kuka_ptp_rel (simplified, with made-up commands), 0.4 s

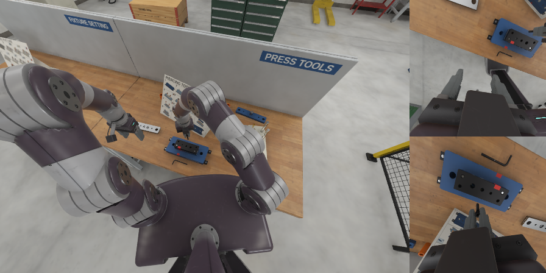R joints -34 51 9 85 -1 35 -153, 445 66 151, 0 -1 -100, -13 99 -1, 11. L joints 19 8 13 119 0 40 -34, 359 296 314, 1 0 -100, -25 -97 -1, 66. Torso joints 854. Base. Camera 9 -4 863, 50 -5 -86, -9 -100 0

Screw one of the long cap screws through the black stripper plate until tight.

R: PTP_REL {A1 -4.66, A2 6.03, A3 -3.13, A4 -9.42, A5 0.39, A6 6.52, A7 -8.20}
R: GRIP(0.0)
L: PTP_REL {A1 -0.15, A2 -0.05, A3 -0.01, A4 0.05, A5 -0.06, A6 0.00, A7 0.19}
